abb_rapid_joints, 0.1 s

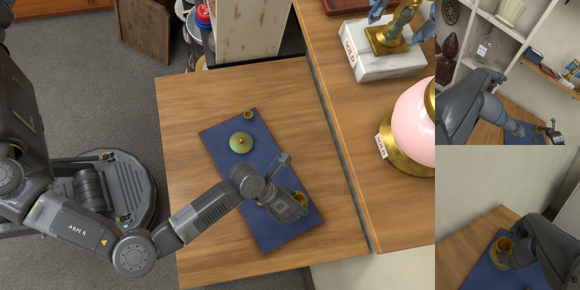R joints 67 46 -59 67 -151 67 -71, 682 -456 98, 54 15 -83, 26 -97 0, 19, tips 15 24 124, 15 71 125, 6 45 63, -10 42 56, -22 41 51. L joints 100 53 -30 124 77 -89 117, 383 155 548, 42 -83 -36, -90 -43 -6, 96, tips 15 12 123, 21 -106 124, 4 -106 125, -13 -107 122, -28 -104 102. Torso joints 297. Camera 389 -572 1041, 14 35 -93, 93 -36 1
T_ROB_R: MoveAbsJ [67.5,46.4,-59.1,67.4,-151.2,67.5,-70.9], vmax, fine, tool0;
T_ROB_R: g_MoveTo 19.1;
T_ROB_R: Set_thumb [15.4,23.6,124.0];
T_ROB_R: Set_index [15.1,70.5,124.9];
T_ROB_R: Set_middle [6.4,44.9,62.8];
T_ROB_R: Set_ring [-10.3,42.2,56.0];
T_ROB_R: Set_little [-21.8,41.4,50.9];
T_ROB_L: MoveAbsJ [100.4,52.9,-30.4,123.8,77.0,-89.2,116.6], vmax, fine, tool0;
T_ROB_L: g_MoveTo 96.0;
T_ROB_L: Set_thumb [15.0,12.0,123.1];
T_ROB_L: Set_index [21.1,-105.6,124.2];
T_ROB_L: Set_middle [4.0,-106.2,125.3];
T_ROB_L: Set_ring [-12.6,-106.9,121.5];
T_ROB_L: Set_little [-28.2,-104.4,102.2];
Set_torso [296.8];

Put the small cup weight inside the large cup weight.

T_ROB_R: MoveAbsJ [66.7,45.9,-59.4,66.5,-151.9,66.3,-70.1], vmax, fine, tool0;
T_ROB_R: g_MoveTo 3.9;
T_ROB_R: Set_thumb [16.4,37.0,120.9];
T_ROB_R: Set_index [17.4,57.5,121.9];
T_ROB_R: Set_middle [6.4,45.0,62.7];
T_ROB_R: Set_ring [-10.6,42.4,55.8];
T_ROB_R: Set_little [-21.4,41.4,50.9];
T_ROB_L: MoveAbsJ [100.5,53.0,-30.4,123.8,77.0,-89.3,116.6], vmax, fine, tool0;
